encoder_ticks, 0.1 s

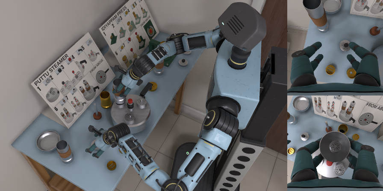R joints 59 12 -64 102 30 -100 154, 524 15 970, 55 4 -84, 7 -100 0, 40, tips 19 -28 130, 19 28 131, -19 28 131, -19 -27 131. L joints 28 57 -38 110 43 -65 123, 555 280 880, 57 -7 -82, -12 -99 0, 65, tips 19 41 131, 19 -41 131, -19 -41 131, -19 41 131. Torso joints 693. Base. Camera 186 820 2022, 16 -59 -79, -96 -26 0
2719,2183,1325,3204,2386,914,3796,40,19,-28,130,19,28,131,-19,28,131,-19,-27,131,2369,2696,1620,3296,2532,1311,3452,65,19,41,131,19,-41,131,-19,-41,131,-19,41,131,693,0,0,2048

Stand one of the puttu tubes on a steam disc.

2714,2183,1317,3198,2377,921,3795,25,19,-14,127,19,5,123,-19,5,123,-19,-6,124,2369,2696,1620,3297,2532,1311,3452,65,19,41,131,19,-41,131,-19,-41,131,-19,41,131,693,0,0,2048
